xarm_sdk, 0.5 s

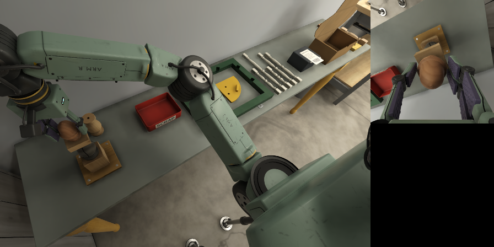R 600 393 249, 1 -1 -100, 33 94 -1, 57. Base. Camera 258 264 690, 43 -31 -85, -48 -87 8
arm.set_servo_cartesian([599.8, 392.9, 249.1, -179.6, 0.5, 160.8])
arm.set_gripper_position(405)
base.move(0.0, 0.0, 0.0)

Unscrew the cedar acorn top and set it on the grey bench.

arm.set_servo_cartesian([600.1, 392.6, 248.8, -179.7, 0.4, 101.6])
base.move(0.0, -0.1, 0.0)
